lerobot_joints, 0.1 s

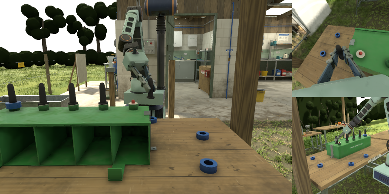R joints 7 10 9 118 71 30 82, 580 147 223, 57 50 -65, 66 -75 -1, 18. Torso joints 249. Base. Camera 1346 255 350, -96 -16 -21, -16 99 -1
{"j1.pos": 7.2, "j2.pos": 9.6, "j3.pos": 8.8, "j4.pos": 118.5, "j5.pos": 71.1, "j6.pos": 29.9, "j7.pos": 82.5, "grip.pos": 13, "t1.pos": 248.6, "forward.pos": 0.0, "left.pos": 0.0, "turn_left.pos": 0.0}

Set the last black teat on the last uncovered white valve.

{"j1.pos": 7.4, "j2.pos": 9.8, "j3.pos": 6.4, "j4.pos": 115.3, "j5.pos": 67.7, "j6.pos": 26.9, "j7.pos": 90.4, "grip.pos": 13, "t1.pos": 248.6, "forward.pos": 0.0, "left.pos": 0.0, "turn_left.pos": 0.0}
